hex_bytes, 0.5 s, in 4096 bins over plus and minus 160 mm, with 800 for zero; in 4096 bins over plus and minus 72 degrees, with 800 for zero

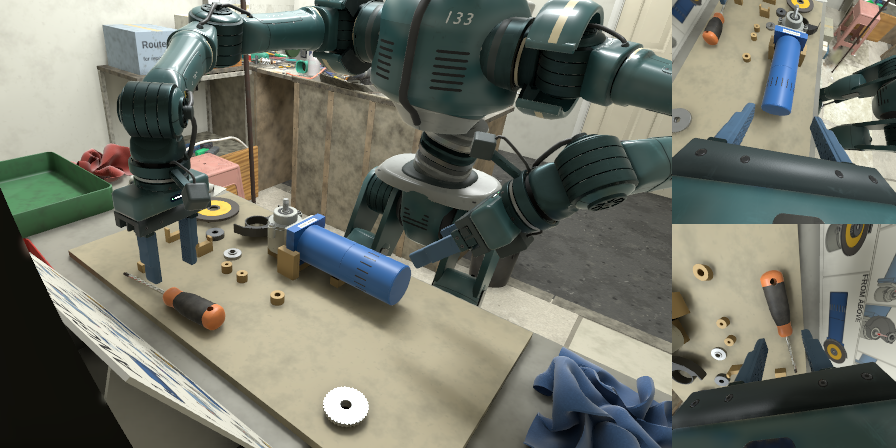R -198 355 519, 0 100 0, -54 0 -84, 48. L 156 300 518, -56 71 43, 61 0 79, 78. Base. Camera 438, 3 47 88, 100 -7 0

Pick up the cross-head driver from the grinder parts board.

7F4802A0B8008008008F98008008008008008004A1800800800
